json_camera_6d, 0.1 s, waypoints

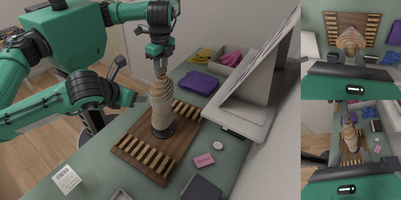R -50 -15 580, 48 5 88, 81 35 -46, 59. L 42 -113 670, 7 74 67, 68 -53 51, 28. Base. Camera 776, -7 -72 -69
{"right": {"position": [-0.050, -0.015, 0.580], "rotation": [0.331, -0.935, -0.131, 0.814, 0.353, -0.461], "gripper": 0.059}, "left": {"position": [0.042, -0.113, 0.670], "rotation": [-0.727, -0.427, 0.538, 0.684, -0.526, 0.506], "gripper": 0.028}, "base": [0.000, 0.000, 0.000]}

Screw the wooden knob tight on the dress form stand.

{"right": {"position": [-0.050, -0.017, 0.581], "rotation": [0.339, -0.933, -0.118, 0.812, 0.354, -0.464], "gripper": 0.059}, "left": {"position": [0.044, -0.114, 0.672], "rotation": [-0.443, -0.589, 0.676, 0.894, -0.342, 0.288], "gripper": 0.018}, "base": [0.000, 0.000, 0.000]}
